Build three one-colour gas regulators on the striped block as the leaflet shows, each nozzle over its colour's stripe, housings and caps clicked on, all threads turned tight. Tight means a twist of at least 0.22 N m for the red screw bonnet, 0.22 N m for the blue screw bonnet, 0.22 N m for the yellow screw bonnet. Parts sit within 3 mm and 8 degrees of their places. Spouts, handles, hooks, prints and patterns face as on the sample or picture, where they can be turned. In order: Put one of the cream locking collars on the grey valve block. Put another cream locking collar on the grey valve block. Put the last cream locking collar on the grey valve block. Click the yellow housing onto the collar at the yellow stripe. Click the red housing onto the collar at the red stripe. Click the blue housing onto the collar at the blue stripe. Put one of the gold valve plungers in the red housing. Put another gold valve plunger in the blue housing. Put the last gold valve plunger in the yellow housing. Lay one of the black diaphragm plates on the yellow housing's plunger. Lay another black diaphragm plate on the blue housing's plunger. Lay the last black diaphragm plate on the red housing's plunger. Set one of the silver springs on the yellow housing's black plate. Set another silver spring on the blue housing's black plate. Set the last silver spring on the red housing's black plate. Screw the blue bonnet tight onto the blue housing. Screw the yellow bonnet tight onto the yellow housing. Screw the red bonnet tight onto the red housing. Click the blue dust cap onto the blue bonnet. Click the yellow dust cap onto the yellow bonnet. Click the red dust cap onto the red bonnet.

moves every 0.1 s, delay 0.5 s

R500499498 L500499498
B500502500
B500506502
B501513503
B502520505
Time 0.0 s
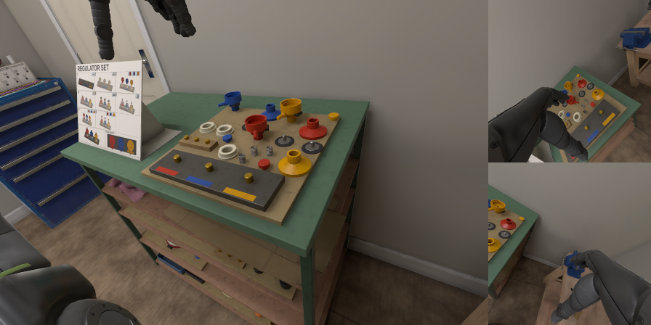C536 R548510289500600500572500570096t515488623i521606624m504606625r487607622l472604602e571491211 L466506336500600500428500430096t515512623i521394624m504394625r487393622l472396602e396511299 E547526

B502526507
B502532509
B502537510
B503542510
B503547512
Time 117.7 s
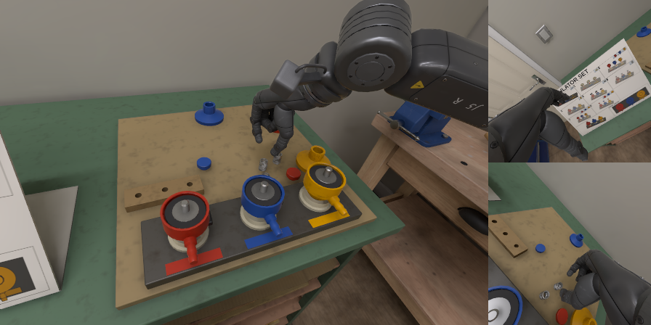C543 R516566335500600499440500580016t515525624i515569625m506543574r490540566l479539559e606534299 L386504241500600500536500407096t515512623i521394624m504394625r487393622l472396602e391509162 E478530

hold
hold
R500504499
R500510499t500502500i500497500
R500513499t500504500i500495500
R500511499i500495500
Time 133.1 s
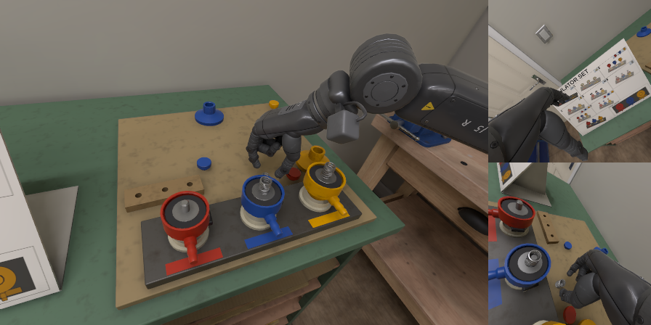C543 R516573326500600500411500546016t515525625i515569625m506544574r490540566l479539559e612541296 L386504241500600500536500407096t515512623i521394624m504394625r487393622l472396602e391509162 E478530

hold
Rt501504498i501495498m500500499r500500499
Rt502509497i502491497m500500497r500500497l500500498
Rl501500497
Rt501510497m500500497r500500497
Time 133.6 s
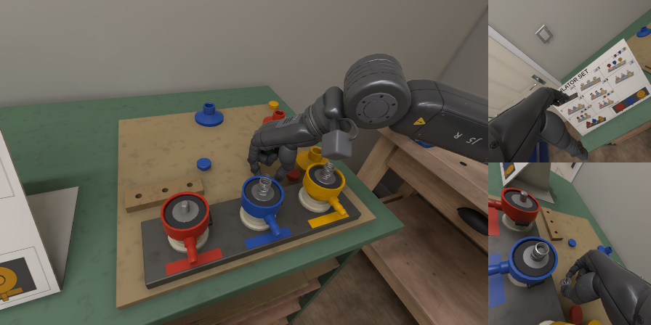C543 R516578326500600500411500545005t515533625i515562626m506544574r490540566l479539559e612542295 L386504241500600500536500407096t515512623i521394624m504394625r487393622l472396602e391510163 E478530

Rm500500497r500500497l501501497
R500496500m500500497r500500497
R500491500i501491497m500500497r500500497l500500498
R500481499m500500497r500500497l500500498
R499470498
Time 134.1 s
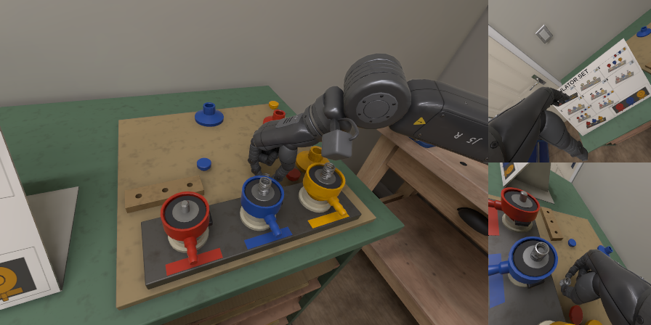C543 R516578326500600500411500545004t515534624i516561625m506544572r490540563l479539557e613542295 L386504241500600500536500407096t515512623i521394624m504394625r487393622l472396602e391510163 E478530

R494462493501501500500m500500497r500501498l500501498
R485461484
R476464475500501500500m500500497r500501498e480474510
R469472468e475471511
R465480464m500501498r499501499l500501499e472472512
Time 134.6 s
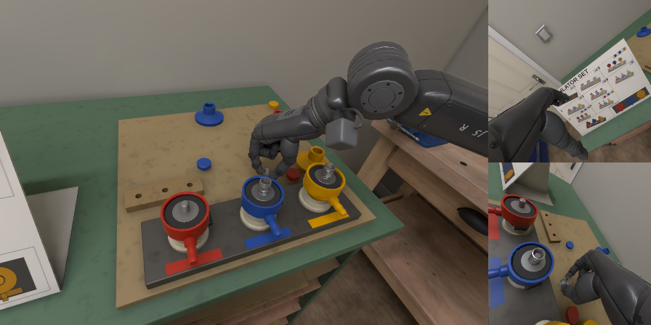C543 R516573326500600500411500545004t515534624i516561625m506544567r490540559l479540553e612541295 L386504241500600500536500407096t515512623i521394624m504394625r487393622l472396602e391510162 E478530

R464485463e467473512
R464487462500501500500e465471510
R464488463t502509498r500502499e463470507
R469492468
R477499476
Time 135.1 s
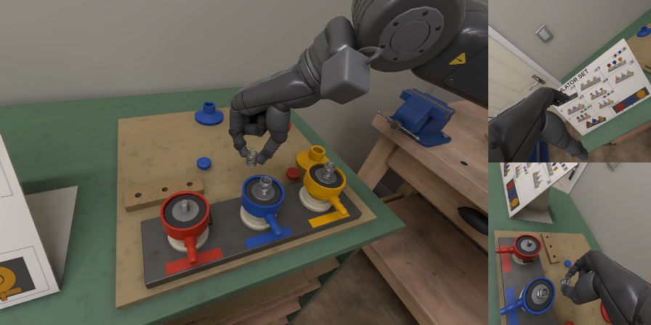C543 R505555315500600500411500546004t515534624i516561625m506544564r490541557l479541552e604530299 L386504241500600500536500407096t515512623i521394624m504394625r487393622l472396602e391509162 E478530

R487504485
R496505493
R501504499
hold
R501500500
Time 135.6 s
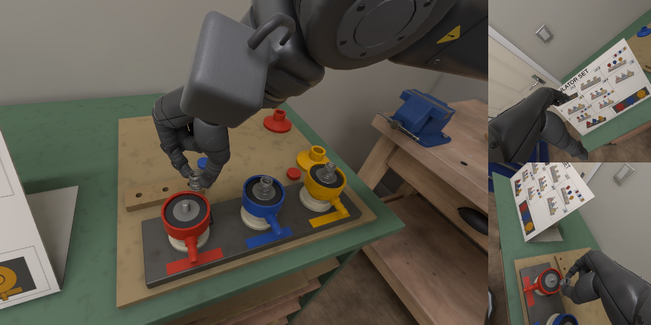C543 R488550297501600501412500547004t516534625i516561625m506545563r490543556l478542551e587516304 L386504241500600500536500407096t515512623i521394624m504394625r487393622l472396602e392509163 E478530

hold
hold
hold
hold
hold
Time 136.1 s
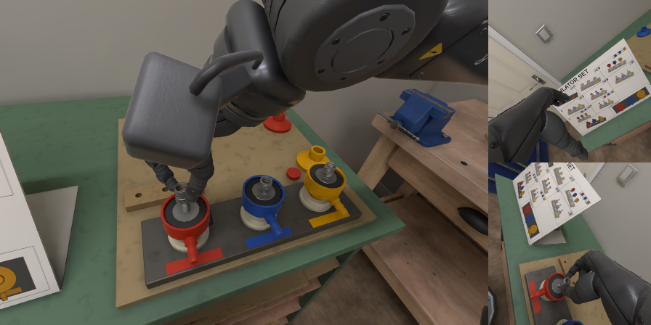C543 R485552294500600500412500547004t516534625i516561625m506545563r490543556l478542551e582514305 L386504241500600500536500407096t515512623i521394624m504394625r487393622l472396602e391509163 E478530

hold
R502499500
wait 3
R502501499
R502503499
R502504500
R502505500
R502505500
R502505500
R502505500
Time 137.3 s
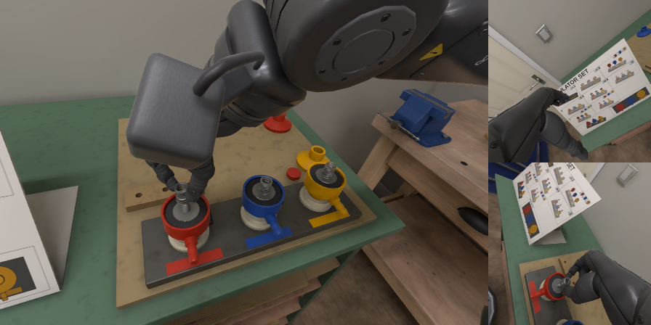C543 R485553294500600500412500547004t516534625i516561625m506545563r490543556l478542551e583514305 L386504241500600500536500407096t515512623i521394624m504394625r487393622l472396602e391509163 E478530

R501505499
R501505499
R501504499
R501502500
hold
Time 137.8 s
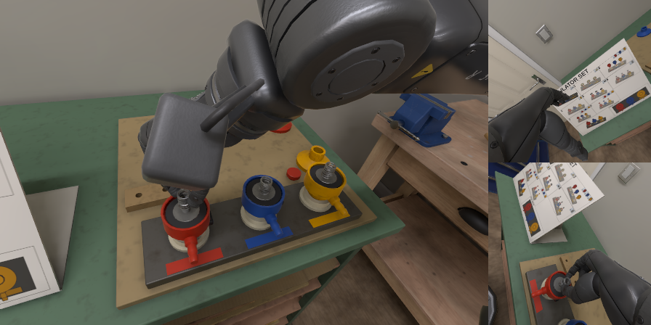C543 R486555294500600500412500547004t516534625i516561625m506545563r490543556l478542551e583515305 L386504241500600500536500407096t515512623i521394624m504394625r487393622l472396602e391509163 E478530

hold
hold
R501499499500502500500t500505499i500495499
R501499500500504501500t500501500i500499500
Rt500499500i500501500
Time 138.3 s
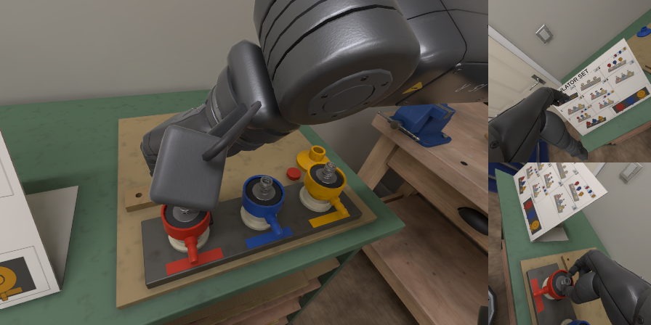C543 R486558294500600500412500547004t516534625i516561625m506545563r490543556l478542551e583517306 L386504241500600500536500407096t515512623i521394624m504394625r487393622l472396602e391509162 E478530

R502499500500501500500t500498500i500501500
Rt500498500i500502500
R501498499t500497500i500503500
R501491499t500493500i500507500m500500502r500499502l500499502e501495497
R501483500i500505500m500499506r500498506l501497503e501492495
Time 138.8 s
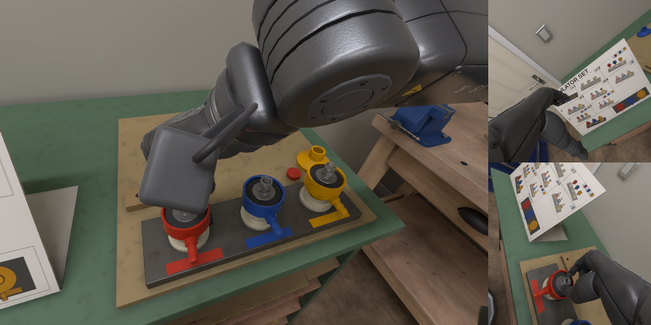C543 R486558294500600500413500550006t516533625i516562626m506545563r490543556l478542551e583516306 L386504241500600500536500407096t515512623i521394624m504394625r487393622l472396602e391509163 E478530

R501479500i499503500r500499504l501498505e500491495
R501481499t499498500m500500506r500497504
R501488499m500501504r500498504l500500502
Rm500500502l500500502
Rm500500502
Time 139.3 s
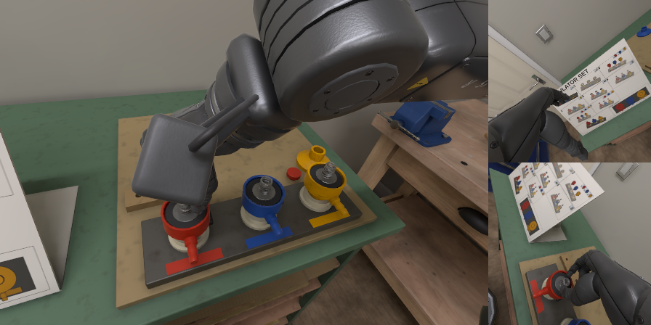C543 R486556294500600500413500550014t516527625i516567626m506545564r490542557l478541552e583515305 L386504241500600500536500407096t515512623i521394624m504394625r487393622l472396602e391509162 E478530

Rm500500502r500500502l500500502
hold
Ri500502500m500500502
Rt500492501i501511502m499500512
Rt500479501i503523502m498511534r500501500l501500501
